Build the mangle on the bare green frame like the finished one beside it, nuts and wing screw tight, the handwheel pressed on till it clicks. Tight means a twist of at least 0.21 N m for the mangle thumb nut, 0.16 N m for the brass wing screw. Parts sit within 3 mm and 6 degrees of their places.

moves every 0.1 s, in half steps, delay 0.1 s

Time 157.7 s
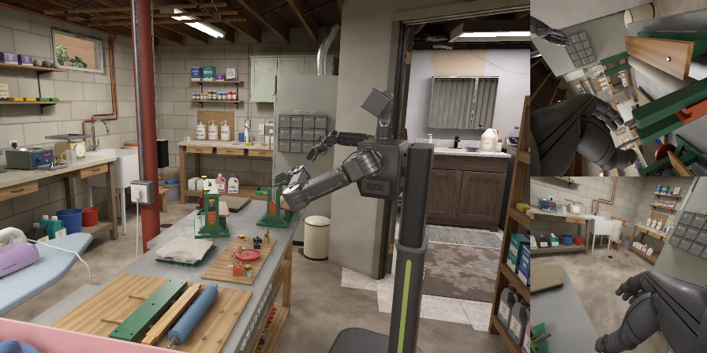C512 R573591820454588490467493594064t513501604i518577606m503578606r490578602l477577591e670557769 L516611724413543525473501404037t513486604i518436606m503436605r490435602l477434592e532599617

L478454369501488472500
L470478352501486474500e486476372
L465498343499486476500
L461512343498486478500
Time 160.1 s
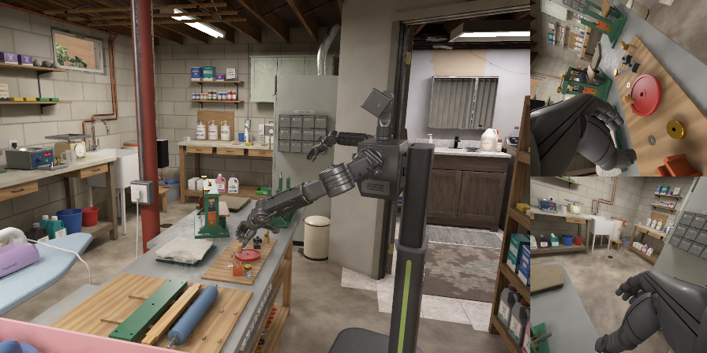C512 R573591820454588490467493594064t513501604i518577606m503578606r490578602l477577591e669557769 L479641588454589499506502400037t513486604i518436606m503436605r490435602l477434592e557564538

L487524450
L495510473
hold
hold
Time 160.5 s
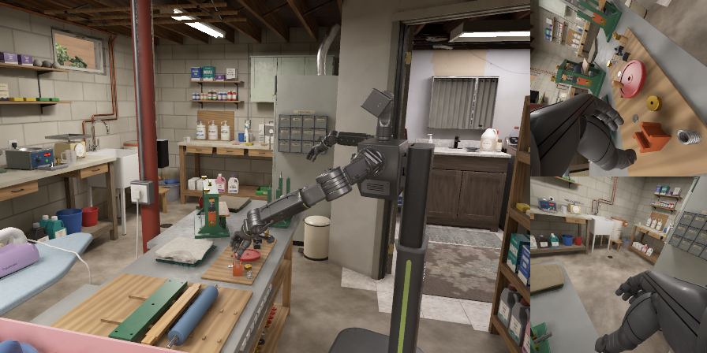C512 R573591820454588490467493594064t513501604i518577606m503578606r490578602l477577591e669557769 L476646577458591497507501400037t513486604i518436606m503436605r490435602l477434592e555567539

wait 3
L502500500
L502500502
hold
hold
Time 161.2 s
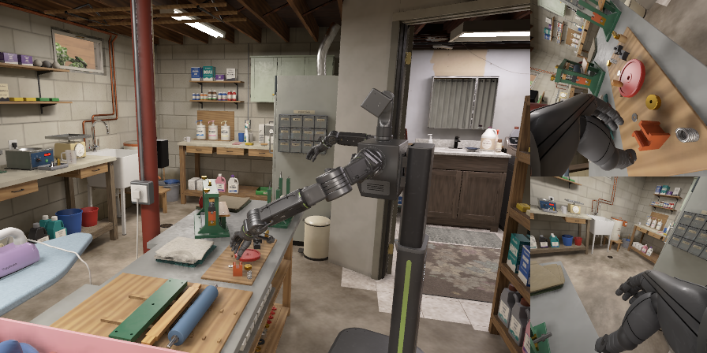C512 R573591820454588490467493594064t513501604i518577606m503578606r490578602l477577591e669557769 L476646577458591497507500400037t513486604i518436606m503436605r490435602l477434592e555567539

hold
L504518500
L506538501
L506554501
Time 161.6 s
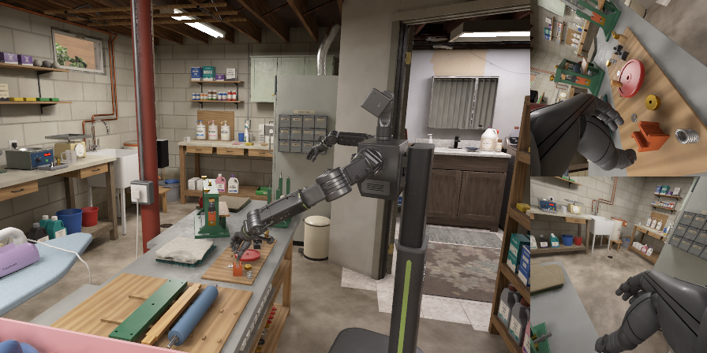C512 R573591820454588490467493594064t513501604i518577606m503578606r490578602l477577591e669557769 L476647578458591497507500400037t513486604i518436606m503436605r490435602l477434592e555568540

L506556501
L504550500
L502538498
L502524498
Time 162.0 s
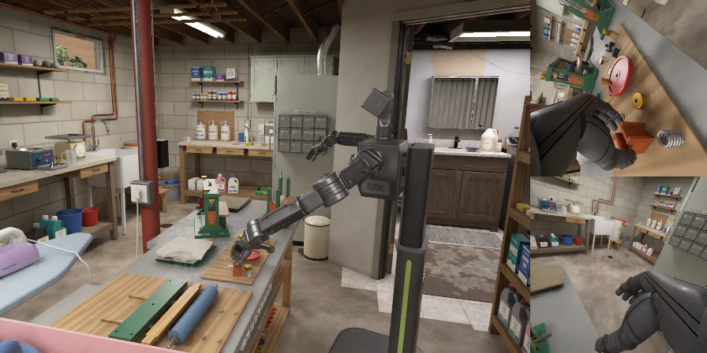C512 R573591820454588490467493594064t513501604i518577606m503578606r490578602l477577591e669557769 L476656578458591497507500400037t513486604i518436606m503436605r490435602l477434592e553572541

hold
hold
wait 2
Lt500495500i500506500m500505500r499504501l500505500
hold
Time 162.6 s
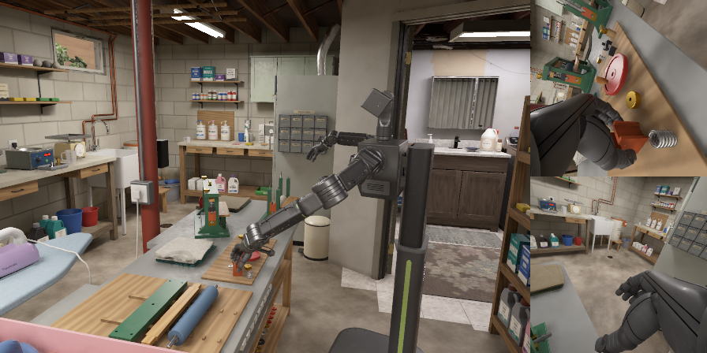C512 R573591820454588490467493594064t513501604i518577606m503578606r490578602l477577591e669557769 L476658578458591497507500400037t513486604i518436606m503436605r490435602l477434592e553575542

Li500506500m500505500r500505500l500505500
Lt500496500i500507500m500505500r500506500l500505500
Li500507499m500505500r500506500l500505500
Lt500501500i500501499m500503500r500505500l500505500
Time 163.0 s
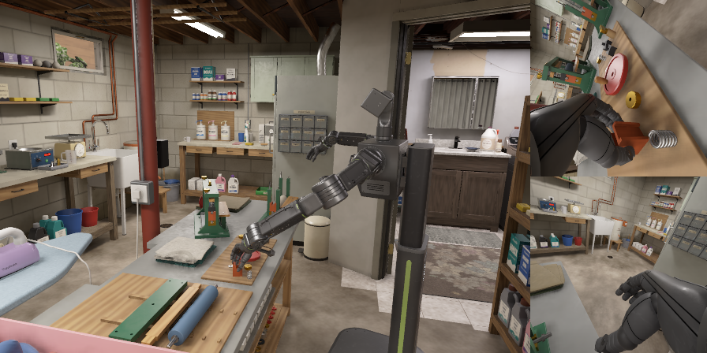C512 R573591820454588490467493594064t513501604i518577606m503578606r490578602l477577591e669557769 L476658578458591497507500400028t513482604i518442606m504441605r489440602l477439592e553575542

Lt500492498i500505498m500500499r500506500l500505500
Lt501482496i500508498m500501499r500502499
Lt502476493i500511497m500503498r500503499
Lt501478494m500504499r501504499
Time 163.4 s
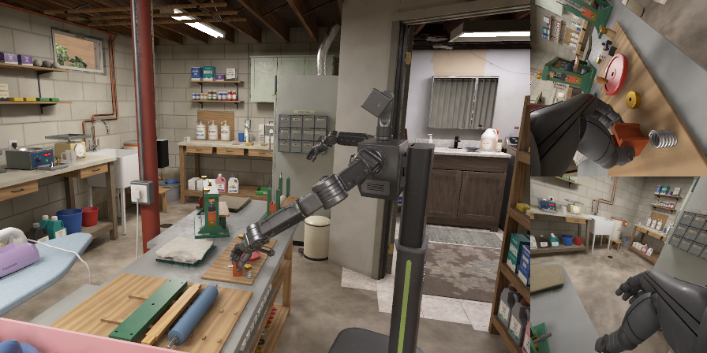C512 R573591820454588490467493594064t513501604i518577606m503578606r490578602l477577591e669557769 L476658578458591497507500400026t513482604i518444605m503443605r489445603l477446592e553574542

L502494500i499513496m500506498r501504499l500501500
L502486500
L502470498l500501500
L502456498
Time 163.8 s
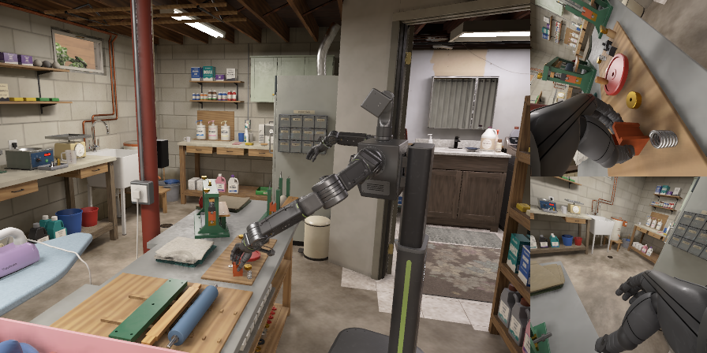C512 R573591820454588490467493594064t513501604i518577606m503578606r490578602l477577591e669557769 L476658578458591497507500400024t513481604i518444605m503444605r490445603l477447592e553574542

L502444500
L502438500
L502448500
L502466500
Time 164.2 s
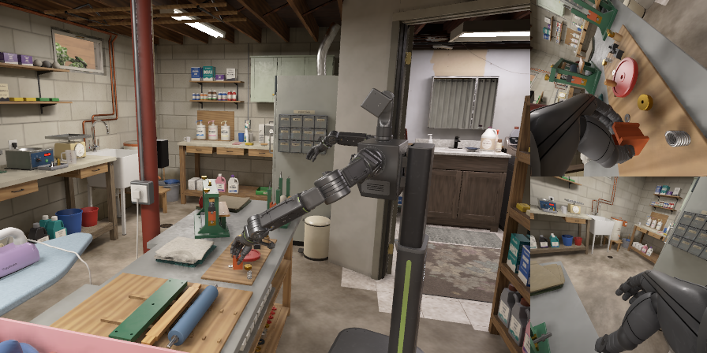C512 R573591820454588490467493594064t513501604i518577606m503578606r490578602l477577591e669557769 L476650578458590497507500400024t513481604i517444605m503444605r490445603l477448592e554569540

hold
hold
hold
hold
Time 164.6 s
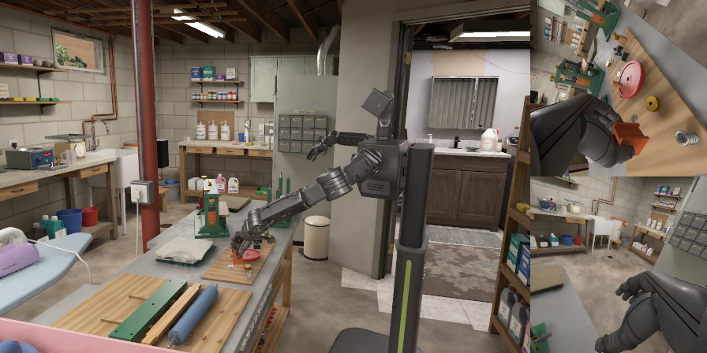C512 R573591820454588490467493594064t513501604i518577606m503578606r490578602l477577591e669557769 L476646578458590497507500400024t513481604i517444605m503444605r490445603l477448592e555567539

L528484505
L553470512498500498500
L579458517e545436471
L593452518
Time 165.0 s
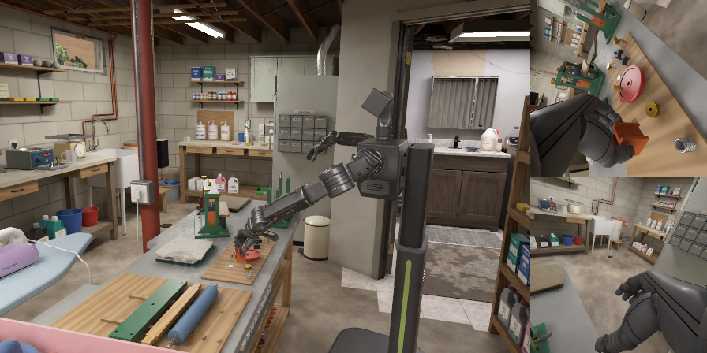C512 R572591820454588490467493594064t513501604i518577606m503578606r490578602l477577591e669557769 L481643579458591496507499400024t513481604i517444605m503444605r490445603l477448592e557564538

L589456518502500500500
L575464512
L549478507
L526488503
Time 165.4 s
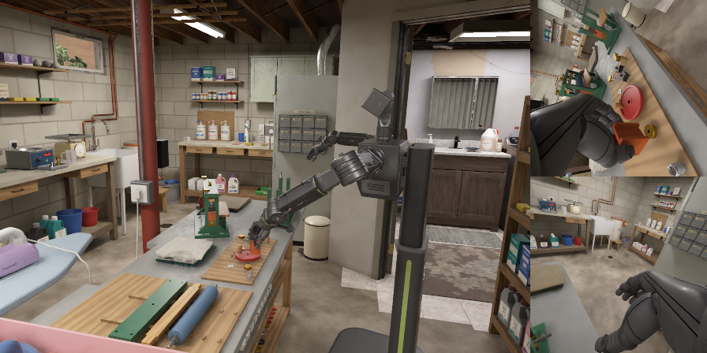C512 R573591820454588490467493594064t513501604i518577606m503578606r490578602l477577591e669557769 L494636581458591496508500400024t513481604i517444605m503444605r490445603l477448592e565553534

hold
hold
hold
Lt499479494i500512497
B501500497
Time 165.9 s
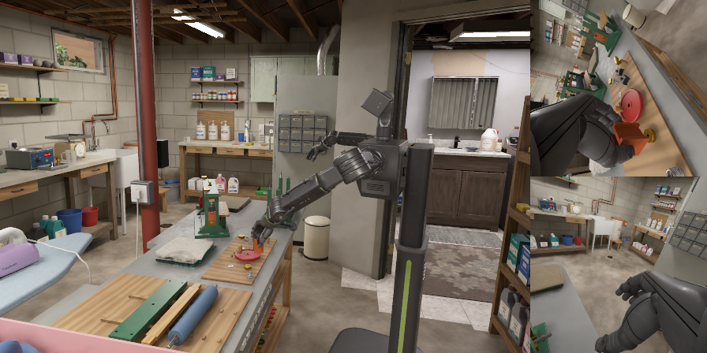C512 R573591820454588490467493594064t513501604i518577606m503578606r490578602l477577591e669557769 L496636582458591497507500400024t513481604i517444605m503444605r490445603l477448592e567551533

B503499487
B506498472
B509497458
B511497447
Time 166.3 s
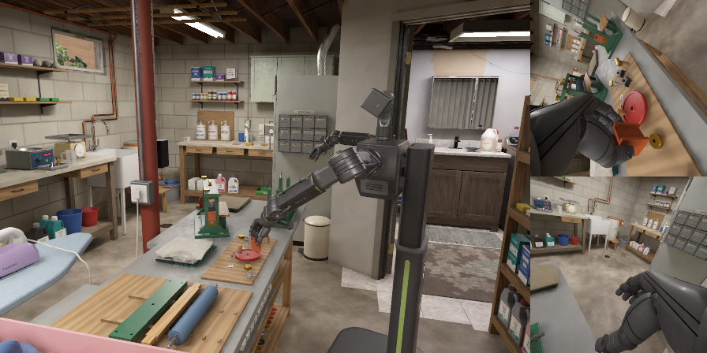C512 R579590823454588493471493595064t513501604i518577606m503578606r490578602l477577591e674557769 L493636588458591499503500400024t513481604i518444606m503444605r490444603l477448592e562551537

B513496438
B514495432
B515495428
B515495428
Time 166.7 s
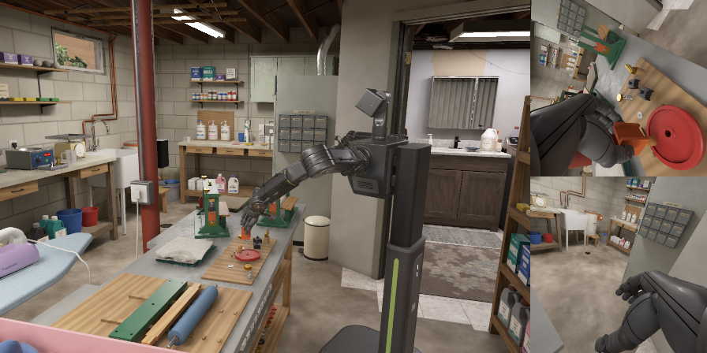C512 R609591835453588501489493599064t513501604i518577606m503578606r490578602l477577591e692557765 L482636620459591506485500401024t513481604i518444606m503444605r490444603l477448592e541551557

B515495431
B513496437
B511496446
B509497458
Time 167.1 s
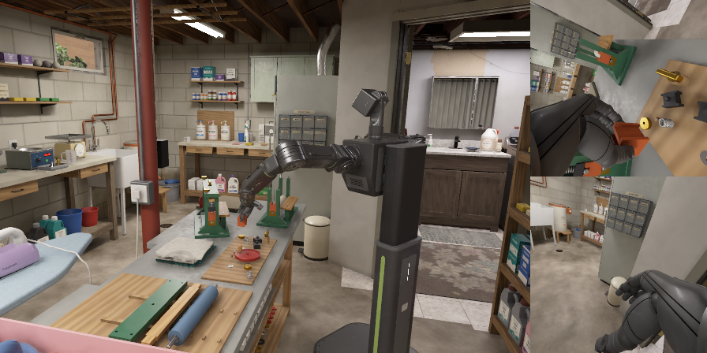C512 R646591843454588511510493599064t513501604i518577606m503578606r490578602l477577591e713557756 L477636659461591515465500406024t513481604i518444606m503444605r490444603l477448592e521551585

B506498471
B503499485
hold
hold
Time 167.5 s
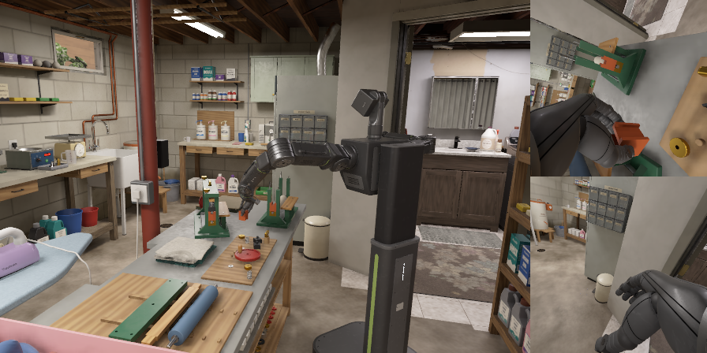C512 R664591843455588515519493598064t513501604i518577606m503578606r490578602l477577591e722557750 L477636676462591518456500410024t513481604i518444606m503444605r490444603l477448592e514551598

hold
hold
hold
Lt501479494m501505499r500504498
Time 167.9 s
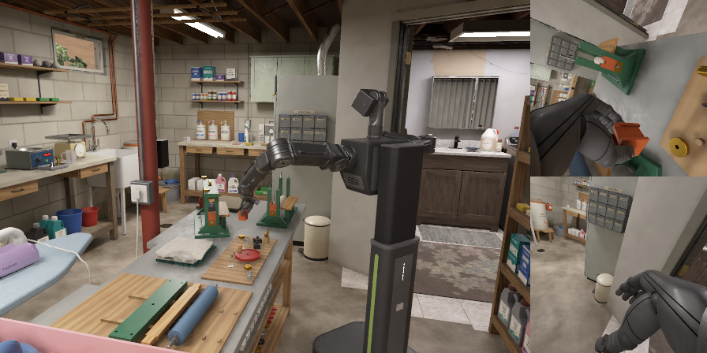C512 R663591843456588515519493598064t513501604i518577606m503578606r490578602l477577591e721557751 L477636676462591519456500410024t513481604i518444606m503444605r490444603l477448592e514551598

hold
hold
L509480525
L518462556r500503499
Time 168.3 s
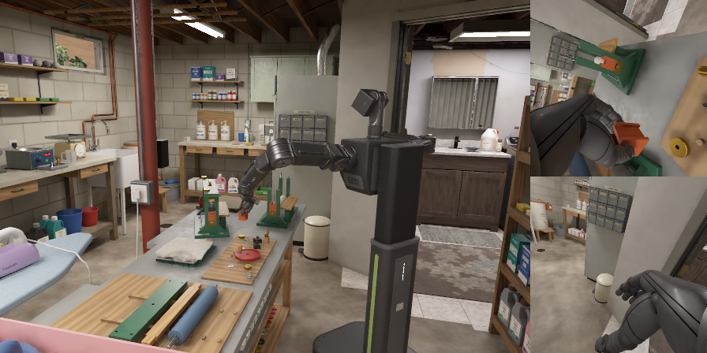C512 R663591843456588515519493598064t513501604i518577606m503578606r490578602l477577591e721557751 L477636676462591518456500410024t513481604i518444606m504444605r489444602l477448592e514551598

L530442590500498500500
L538430613
L546422628502498498500
L552420634
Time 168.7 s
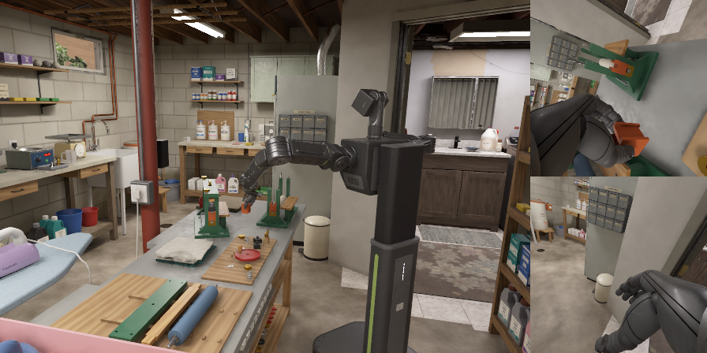C512 R663591843456588515519493598064t513501604i518577606m503578606r490578602l477577591e721557751 L481628688462591518456499410024t513481604i518444606m504444605r489444602l477448592e512549602

L554420635504496498500
L550420632504492500500e473676565
L548420632e477686602
L552420634504492502500
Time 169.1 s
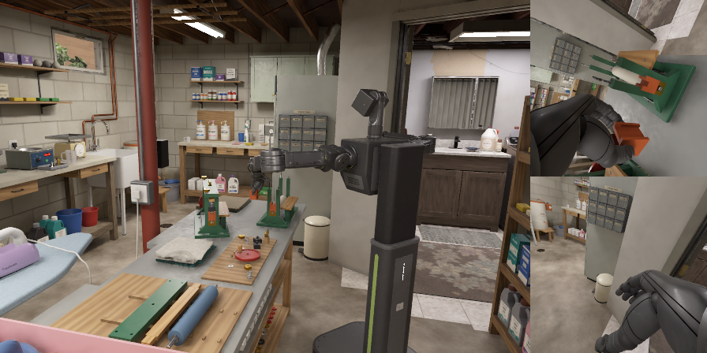C512 R664591843456588515519493598064t513501604i518577606m503578606r490578602l477577591e721557751 L490616710464592518456500410024t513481604i518444606m504444605r489444602l477448592e507565610

L562424637502494500500
L569428640502494500500e487558672
L575434639e488504664
L578436637502496502500e489462654
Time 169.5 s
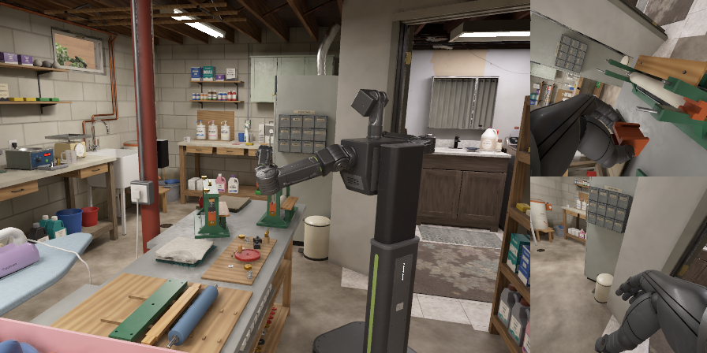C512 R663591843456588515519493598064t513501604i518577606m503578606r490578602l477577591e721557751 L499605732463591517460501408024t513481604i518444606m504444605r489444602l477448592e504587633

L578442635e496440648
L580448635500496500500e506430646
L580456635500496500500e522432647
L582464638500496500500e537436643
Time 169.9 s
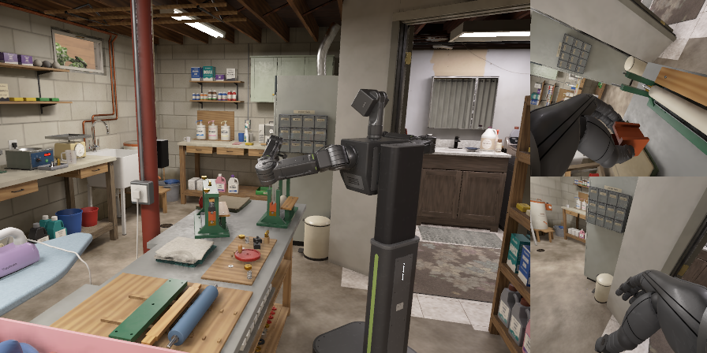C512 R664591843456588515519493598064t513501604i518577606m503578606r490578602l477577591e722557750 L511595755463591516462501407024t513481604i518444606m504444605r489444602l477448592e503580658

L582476638500496500500e553448641
L582490638500494500500e571460642
L574508633498494502500
L565526624498494502500
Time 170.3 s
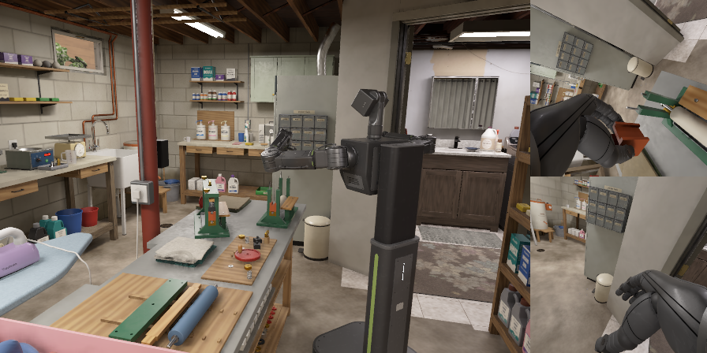C512 R664591843456588515519493598064t513501604i518577606m503578606r490578602l477577591e722557750 L522591775462591514465500406024t513481604i518444606m504444605r489444602l477448592e510571682

L547540602498494502500
L530546576498494500500
L516536542
L504522519500498500500
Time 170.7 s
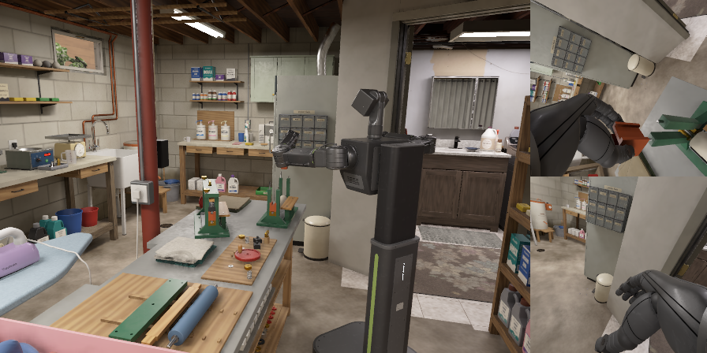C512 R664591843456588515519493598064t513501604i518577606m503578606r490578602l477577591e722557750 L533595796461591510469497405024t513481604i518444606m504444605r489444602l477448592e524569699

hold
hold
hold
hold
